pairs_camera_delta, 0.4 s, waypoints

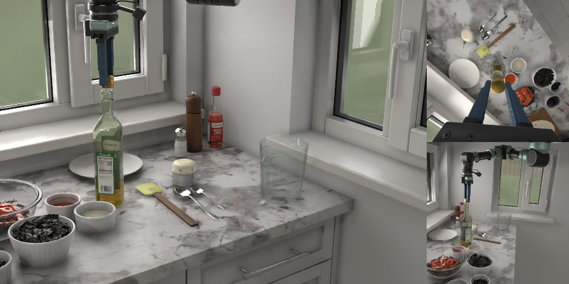R -245 -146 1614, -1 94 33, -19 32 -93, 31. Camera 710, 1 -94 -33

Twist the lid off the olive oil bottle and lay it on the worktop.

position x=+0 y=-8 z=-3 rotation rx=+0.0 ry=+0.5 rz=+0.1 grip=-31
